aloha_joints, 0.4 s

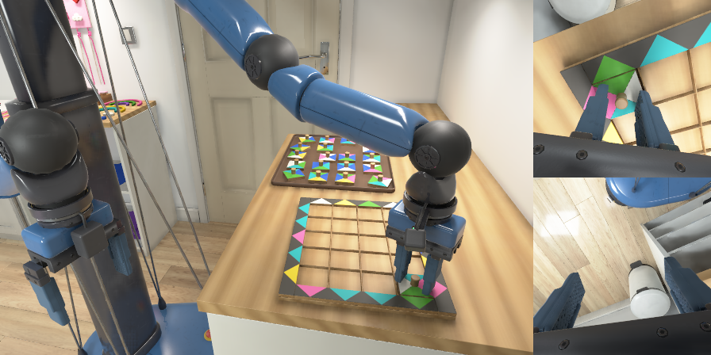R joints 8 -26 140 0 -114 -8, 258 -239 84, 0 0 -100, 0 100 0, 94. L joints -17 49 32 0 -80 93, 657 43 29, 0 0 -100, -97 24 0, 33. Torso joints 691. Base. Camera 672 -436 430, -46 77 -44, 87 48 -5
[-0.291, 0.848, 0.554, -0.001, -1.404, 1.621, 0.35, 0.132, -0.453, 2.441, 0.000, -1.988, -0.132, 1.00, 0.691, 0.000, 0.000, 0.000]

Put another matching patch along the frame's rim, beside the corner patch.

[-0.274, 0.747, 0.835, -0.001, -1.586, 1.577, 0.35, 0.130, -0.454, 2.442, -0.001, -1.989, -0.131, 1.00, 0.691, 0.000, 0.000, 0.000]
